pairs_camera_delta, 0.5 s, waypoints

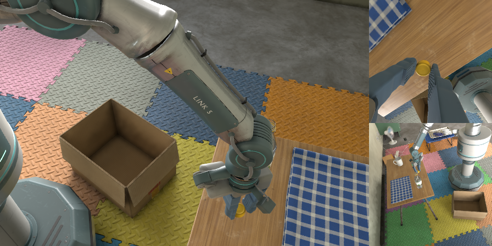R 109 198 786, -2 66 75, -94 23 -24, 30. Camera 1321, 2 -66 -75

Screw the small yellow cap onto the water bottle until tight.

position x=+19 y=-119 z=-90 rotation rx=+0.6 ry=-22.6 rz=-24.1 grip=-30
